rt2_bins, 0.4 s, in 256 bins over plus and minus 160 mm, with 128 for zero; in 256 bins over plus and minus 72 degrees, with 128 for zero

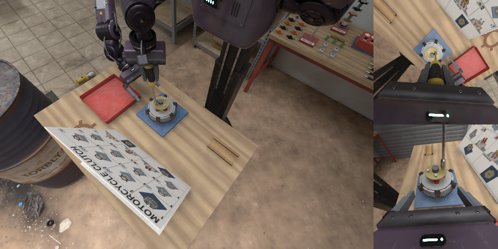R 337 -178 936, 1 84 -54, 100 -1 0, 110. L 367 -91 1111, -1 -1 -100, 68 -73 0, 29. Base. Camera 611 255 1539, -38 -28 -88, -65 76 4

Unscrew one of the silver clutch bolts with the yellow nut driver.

0 128 128 128 128 128 128 0 128 127 126 128 127 73 254 128 128 128
